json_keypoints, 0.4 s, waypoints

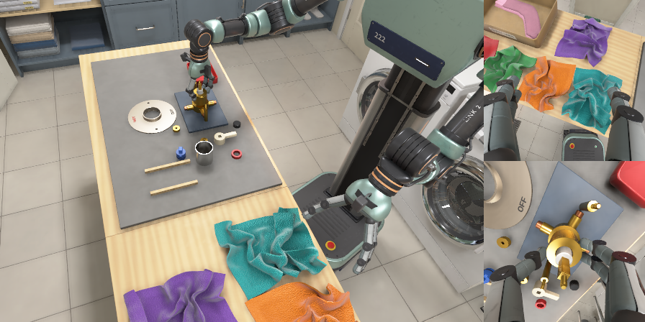R 459 -482 97, 0 0 -100, -96 -27 0, 46, tips 0 -33 146, 12 30 147, -12 29 147. L 603 238 279, 58 0 -82, 0 -100 0, 126, tips 0 75 145, 12 -74 147, -12 -74 147. Base. Camera 994 346 933, -43 -46 -78, -78 62 7
{"right": {"points": [459.0, -482.1, 217.4, 490.5, -473.5, 97.4, 427.3, -491.1, 97.5], "thumb": [0.0, -33.1, 145.6], "index": [11.5, 29.8, 147.0], "middle": [-11.5, 29.5, 146.7]}, "left": {"points": [533.2, 237.9, 377.2, 602.8, 165.0, 279.2, 602.7, 311.1, 279.5], "thumb": [0.0, 75.1, 145.4], "index": [11.5, -74.1, 146.5], "middle": [-11.5, -74.1, 146.5]}, "base": [0.0, 0.0, 0.000]}

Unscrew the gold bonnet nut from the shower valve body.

{"right": {"points": [459.3, -482.0, 218.0, 472.5, -463.0, 98.0, 446.0, -501.3, 98.1], "thumb": [0.0, -1.8, 134.4], "index": [11.5, 7.4, 140.3], "middle": [-11.5, 7.6, 140.1]}, "left": {"points": [533.4, 237.8, 377.0, 603.0, 165.0, 279.0, 602.9, 311.1, 279.4]}, "base": [0.0, -0.1, 0.000]}
